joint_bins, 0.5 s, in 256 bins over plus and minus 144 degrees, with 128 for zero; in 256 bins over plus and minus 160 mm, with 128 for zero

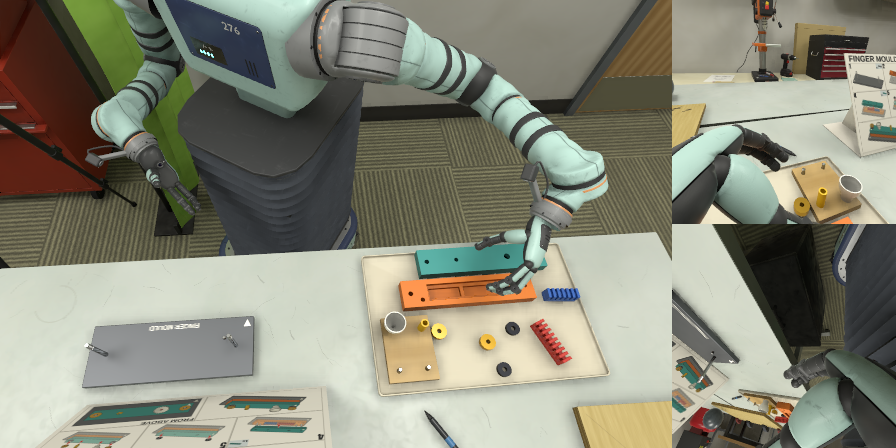R joints -9 18 -21 134 -138 75 -52, 306 -18 134, 43 87 24, -21 36 -91, 81, tips 13 -10 103, 18 89 104, 3 90 105. L joints -41 29 63 108 132 -82 22, 172 552 167, 41 -61 -68, -83 -55 -1, 63, tips 13 -1 104, 18 -77 105, 3 -77 105. Torso joints 219. Base. Camera 550 440 792, -45 -21 -87, -47 88 3

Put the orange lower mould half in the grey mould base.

128 128 128 128 128 128 128 255 128 128 128 128 128 128 128 128 128 132 125 124 123 122 128 120 201 128 128 128 128 128 128 128 128 128 128 128 128 128
